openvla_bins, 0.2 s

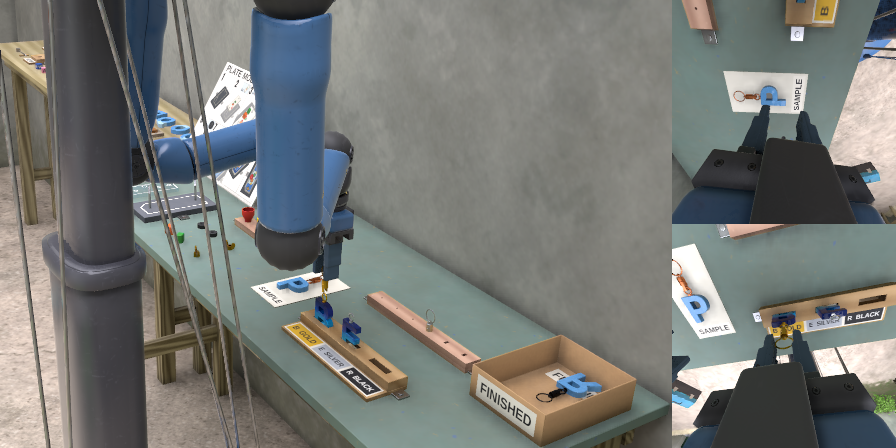R -19 83 1690, -5 92 38, 55 34 -76, 25. L -92 27 1828, -5 92 39, -91 12 -40, 40. Base. Camera 860, 5 -92 -38

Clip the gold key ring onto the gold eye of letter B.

128 133 130 128 128 128 1 128 128 128 128 128 128 109 128 128 128
